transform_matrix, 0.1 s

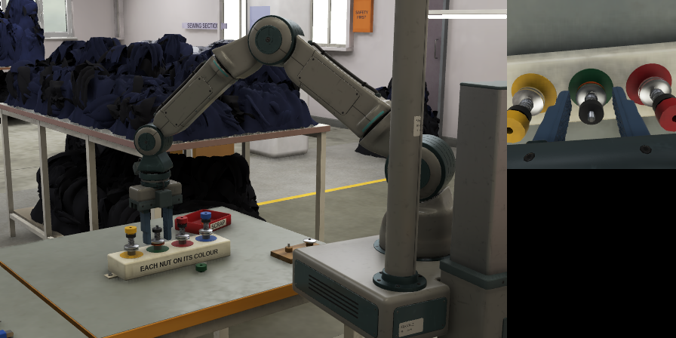R 498 379 890, 0 -1 -100, 18 -98 1, 42. Base. Camera -987 896 1373, 87 -45 -21, -46 -89 0
matrix: 0.983 0.182 -0.002 0.498 0.182 -0.983 -0.009 0.379 -0.004 0.009 -1.000 0.890; gripper: 0.042
base: 0.000 0.000 0.000

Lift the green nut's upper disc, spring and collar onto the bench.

gripper: 0.008
